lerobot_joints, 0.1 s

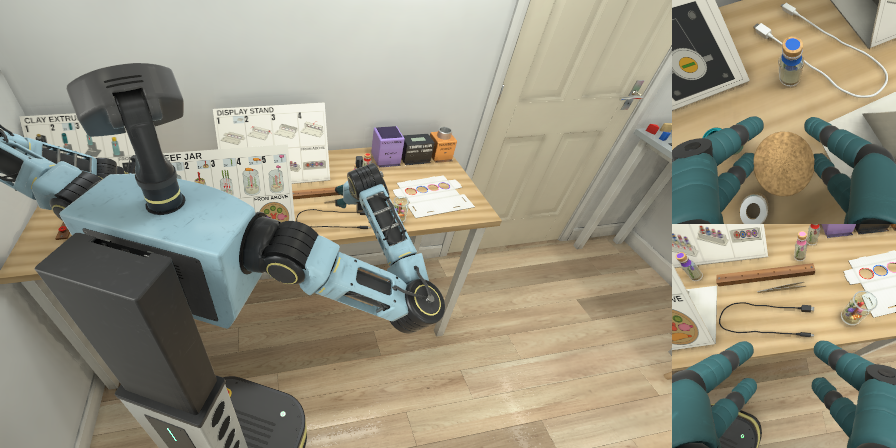R joints 7 63 1 135 61 -77 111, 472 -260 1072, 61 22 -76, 34 -94 0, 50, tips 18 -33 131, 19 33 131, -19 33 131, -19 -33 131. L joints 5 111 -44 121 -143 19 -18, 435 450 939, 61 4 -79, 6 -100 0, 33, tips 19 25 131, 19 -25 132, -19 -32 132, -19 32 132. Torso joints 753. Base. Camera -383 -446 1771, 71 20 -68, 30 -95 3
{"right_j1.pos": 7.0, "right_j2.pos": 62.9, "right_j3.pos": 0.9, "right_j4.pos": 134.7, "right_j5.pos": 60.7, "right_j6.pos": -77.0, "right_j7.pos": 111.4, "right_grip.pos": 44, "right_thumb_x.pos": 18.4, "right_thumb_y.pos": -33.0, "right_thumb_z.pos": 131.2, "right_index_x.pos": 18.6, "right_index_y.pos": 32.8, "right_index_z.pos": 131.0, "right_middle_x.pos": -18.6, "right_middle_y.pos": 33.2, "right_middle_z.pos": 131.4, "right_ring_x.pos": -18.6, "right_ring_y.pos": -33.0, "right_ring_z.pos": 131.0, "left_j1.pos": 5.2, "left_j2.pos": 110.8, "left_j3.pos": -44.3, "left_j4.pos": 121.4, "left_j5.pos": -143.0, "left_j6.pos": 19.3, "left_j7.pos": -18.1, "left_grip.pos": 30, "left_thumb_x.pos": 18.6, "left_thumb_y.pos": 24.6, "left_thumb_z.pos": 131.0, "left_index_x.pos": 18.6, "left_index_y.pos": -24.9, "left_index_z.pos": 131.5, "left_middle_x.pos": -18.6, "left_middle_y.pos": -31.9, "left_middle_z.pos": 132.4, "left_ring_x.pos": -18.6, "left_ring_y.pos": 32.1, "left_ring_z.pos": 132.3, "t1.pos": 753.0, "forward.pos": 0.0, "left.pos": 0.0, "turn_left.pos": 0.0}

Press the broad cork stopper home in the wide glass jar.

{"right_j1.pos": 7.1, "right_j2.pos": 62.9, "right_j3.pos": 0.9, "right_j4.pos": 134.6, "right_j5.pos": 60.7, "right_j6.pos": -77.0, "right_j7.pos": 111.4, "right_grip.pos": 45, "right_thumb_x.pos": 18.4, "right_thumb_y.pos": -32.5, "right_thumb_z.pos": 131.0, "right_index_x.pos": 18.6, "right_index_y.pos": 32.7, "right_index_z.pos": 130.7, "right_middle_x.pos": -18.6, "right_middle_y.pos": 34.1, "right_middle_z.pos": 131.2, "right_ring_x.pos": -18.6, "right_ring_y.pos": -33.2, "right_ring_z.pos": 131.1, "left_j1.pos": 11.9, "left_j2.pos": 110.5, "left_j3.pos": -42.0, "left_j4.pos": 122.6, "left_j5.pos": -142.0, "left_j6.pos": 29.8, "left_j7.pos": -10.8, "left_grip.pos": 30, "left_thumb_x.pos": 18.6, "left_thumb_y.pos": 25.1, "left_thumb_z.pos": 131.8, "left_index_x.pos": 18.6, "left_index_y.pos": -25.6, "left_index_z.pos": 131.0, "left_middle_x.pos": -18.6, "left_middle_y.pos": -4.9, "left_middle_z.pos": 124.4, "left_ring_x.pos": -18.6, "left_ring_y.pos": 4.6, "left_ring_z.pos": 124.3, "t1.pos": 753.0, "forward.pos": 0.1, "left.pos": 0.1, "turn_left.pos": 0.0}
